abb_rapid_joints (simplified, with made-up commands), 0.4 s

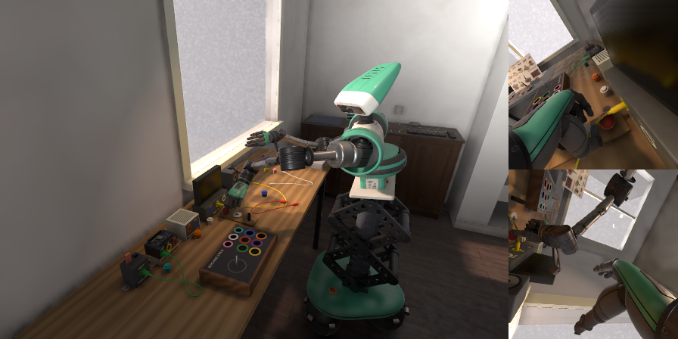R joints 61 15 -50 90 100 -25 -115, 593 160 279, 79 60 -14, -53 77 35, 96, tips 15 -12 123, 21 106 124, 4 106 125, -13 107 122, -28 104 102. L joints 107 48 -123 88 55 -91 141, 568 404 39, 16 19 -97, 2 -98 -19, 8, tips 17 -30 106, 18 -63 108, 6 -43 74, -10 -40 66, -21 -39 60. Torso joints 206. Base. Camera -21 1359 746, 40 -82 -41, -90 -44 0
T_ROB_R: MoveAbsJ [61.0,15.0,-49.6,90.2,99.8,-25.0,-114.7], v10, fine, tool0;
T_ROB_R: g_MoveTo 96.0;
T_ROB_R: Set_thumb [15.0,-12.1,123.0];
T_ROB_R: Set_index [21.1,105.7,124.2];
T_ROB_R: Set_middle [4.0,106.4,125.3];
T_ROB_R: Set_ring [-12.5,106.8,121.6];
T_ROB_R: Set_little [-28.1,104.4,102.2];
T_ROB_L: MoveAbsJ [107.2,47.7,-123.0,88.4,55.0,-91.4,141.1], v10, fine, tool0;
T_ROB_L: g_MoveTo 8.0;
T_ROB_L: Set_thumb [17.5,-30.4,106.4];
T_ROB_L: Set_index [17.9,-63.3,108.1];
T_ROB_L: Set_middle [6.3,-43.4,74.3];
T_ROB_L: Set_ring [-9.9,-40.2,66.3];
T_ROB_L: Set_little [-21.4,-39.2,59.9];
Set_torso [206.5];
Set_base [0.0,0.0,0.0];

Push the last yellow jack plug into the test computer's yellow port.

T_ROB_R: Set_thumb [14.9,-12.0,123.1];
T_ROB_R: Set_index [21.1,105.6,124.3];
T_ROB_R: Set_middle [3.9,106.3,125.3];
T_ROB_R: Set_ring [-12.6,106.7,121.6];
T_ROB_R: Set_little [-28.2,104.3,102.2];
T_ROB_L: MoveAbsJ [109.3,49.5,-122.0,90.9,55.2,-93.6,139.7], v60, fine, tool0;
T_ROB_L: g_MoveTo 7.6;
T_ROB_L: Set_thumb [17.4,-30.4,107.0];
T_ROB_L: Set_index [18.1,-63.7,108.0];
T_ROB_L: Set_middle [6.2,-43.4,74.5];
T_ROB_L: Set_little [-21.2,-39.2,60.0];
